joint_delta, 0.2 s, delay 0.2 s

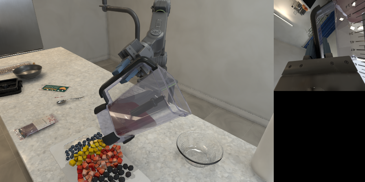R joints -37 19 95 -91 25 48, 530 304 303, 92 16 -37, -40 52 -76, 22. Camera 831 680 526, -60 -63 -50, -73 69 1

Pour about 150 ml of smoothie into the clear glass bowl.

R437529497396566544479
